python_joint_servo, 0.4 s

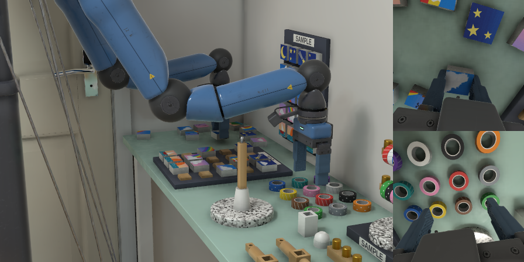R joints 17 23 82 0 -105 -17, 549 -362 77, 0 0 -100, 0 -100 0, 94. L joints -2 17 82 0 -100 6, 541 201 30, 0 0 -100, 8 -100 0, 41. Torso joints 709. Base. Camera -149 -1628 568, 31 91 -26, 95 -32 -1
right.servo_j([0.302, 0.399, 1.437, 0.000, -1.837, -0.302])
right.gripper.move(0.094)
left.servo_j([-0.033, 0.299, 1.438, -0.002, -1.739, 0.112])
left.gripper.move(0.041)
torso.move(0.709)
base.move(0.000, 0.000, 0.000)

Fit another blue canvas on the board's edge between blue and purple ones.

right.servo_j([0.302, 0.400, 1.436, 0.000, -1.836, -0.302])
left.servo_j([-0.066, 0.304, 1.579, -0.002, -1.881, -0.147])
left.gripper.move(0.032)
